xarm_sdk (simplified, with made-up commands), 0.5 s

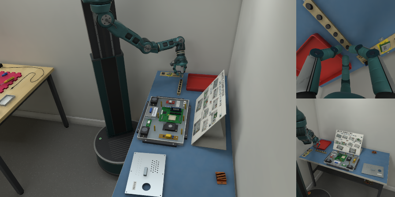R 113 495 88, -1 0 -100, -98 19 1, 19, tips 0 -18 152, 15 9 152, -15 9 153. Base. Camera 1476 -180 1043, -75 23 -62, 32 95 -5
arm.set_servo_cartesian([112.7, 495.0, 87.7, 179.6, 0.0, -101.0])
arm.set_gripper_position(107)
arm.move_thumb(0.0, -17.9, 152.2)
arm.move_index(14.9, 8.6, 152.4)
arm.move_middle(-15.4, 8.9, 152.6)
base.move(0.0, 0.0, 0.0)

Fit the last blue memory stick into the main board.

arm.set_servo_cartesian([56.8, 510.0, 85.4, 179.2, 0.9, -57.0])
arm.move_index(15.1, 8.6, 152.3)
arm.move_middle(-15.5, 8.8, 152.6)
